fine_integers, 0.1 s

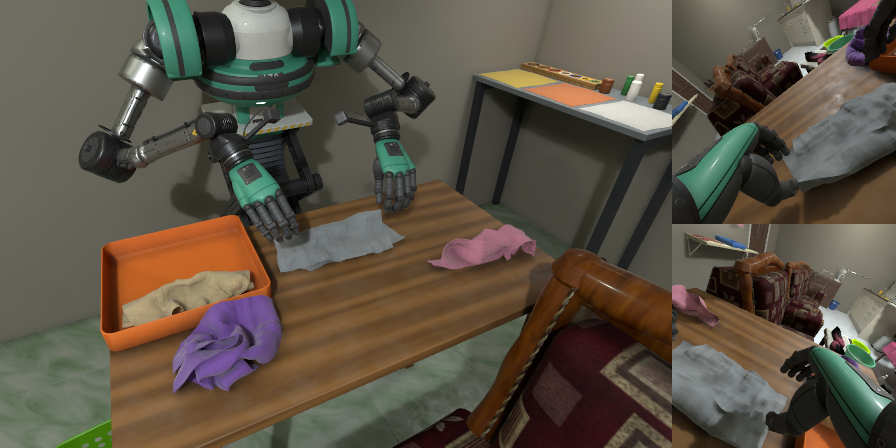R 507 -119 93, 11 32 -94, 99 0 11, 61, tips 15 9 124, 21 84 125, 4 86 125, -13 86 122, -27 87 109. L 498 119 68, 9 -12 -99, -98 15 -11, 35, tips 15 -22 125, 21 -72 126, 4 -72 126, -13 -72 122, -27 -74 109. Base. Camera 1140 -333 541, -73 38 -56, 46 89 1
50678,-11943,9273,-20690,-21156,-4571,6070,1501,949,12416,2135,8431,12549,402,8608,12538,-1267,8621,12170,-2736,8712,10905,49836,11899,6751,20240,-23809,2297,3498,1460,-2186,12461,2078,-7171,12577,420,-7196,12562,-1281,-7240,12166,-2739,-7428,10949,0,0,0

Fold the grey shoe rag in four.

51085,-12166,10557,-19921,-20561,-5935,5268,1499,1374,12442,2136,8286,12555,400,8388,12537,-1268,8433,12170,-2743,8615,10902,48865,11363,6775,19382,-24344,3500,3509,1474,-2218,12461,2082,-7182,12575,424,-7129,12558,-1277,-7203,12161,-2732,-7393,10949,5,-2,-2
